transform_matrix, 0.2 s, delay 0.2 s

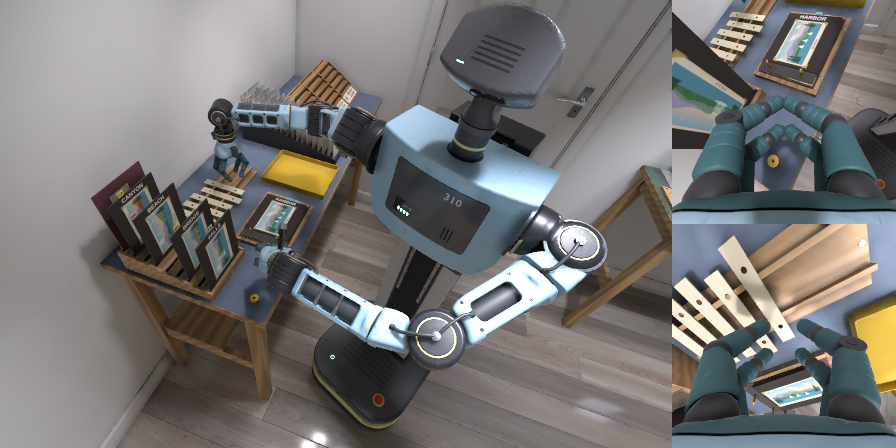R 135 -674 886, 1 8 -100, -100 9 -1, 26, tips 19 -21 131, 19 21 131, -19 21 131, -19 -21 131. L 293 -294 939, -35 -66 -66, -75 62 -23, 0, tips 19 6 130, 19 -8 130, -19 -6 130, -19 7 130. Base. Camera 638 140 1667, -56 -39 -73, -66 74 11
right matrix: -0.091 -0.996 0.014 0.135 -0.993 0.092 0.080 -0.674 -0.081 -0.007 -0.997 0.886; gripper: 0.026; thumb: 0.019 -0.021 0.131; index: 0.019 0.021 0.131; middle: -0.019 0.021 0.131; ring: -0.019 -0.021 0.131
left matrix: -0.563 -0.747 -0.355 0.293 -0.410 0.625 -0.665 -0.294 0.718 -0.229 -0.657 0.939; gripper: 0.000; thumb: 0.019 0.006 0.130; index: 0.019 -0.008 0.130; middle: -0.019 -0.006 0.130; ring: -0.019 0.007 0.130
base: 0.000 0.000 0.000

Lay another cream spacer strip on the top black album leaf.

right matrix: 0.382 -0.924 -0.001 0.159 -0.924 -0.382 -0.002 -0.702 0.001 0.001 -1.000 0.871; ring: -0.019 -0.021 0.132
left matrix: -0.563 -0.746 -0.356 0.292 -0.409 0.625 -0.665 -0.293 0.718 -0.228 -0.657 0.939; thumb: 0.019 0.004 0.130; index: 0.019 -0.004 0.129; middle: -0.019 -0.002 0.129; ring: -0.019 0.003 0.129
